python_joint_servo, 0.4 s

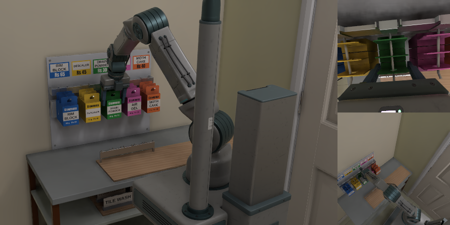R joints -24 35 -30 92 22 43 -9, 660 24 226, 26 -2 -97, -9 -100 0, 75. Torso joints 533. Base. Camera -882 835 818, 76 -54 -34, -57 -82 3
arm.servo_j([-0.421, 0.609, -0.526, 1.611, 0.389, 0.756, -0.149])
arm.gripper.move(0.075)
torso.move(0.533)
base.move(0.000, 0.000, 0.000)

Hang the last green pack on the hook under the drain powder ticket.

arm.servo_j([-0.496, 0.469, -0.575, 1.704, 0.316, 0.794, -0.101])
